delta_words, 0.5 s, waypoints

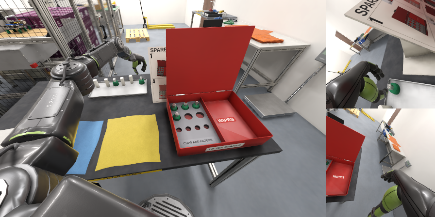R 490 50 200, 0 100 0, 34 0 94, 96, tips 15 -12 123, 21 106 124, 4 106 125, -13 107 122, -28 104 102. L -150 381 707, -2 99 17, -69 11 -71, 32, tips 15 -24 124, 24 -70 125, 6 -70 125, -10 -41 66, -21 -39 59. Base. Head 20 46. Camera 484, 0 72 69, 100 0 0

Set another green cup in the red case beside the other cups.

R tipaway 0 L left 1 down 52 away 4 close 1t500500500i500500500m500500500l500500500 B500500500 E499500
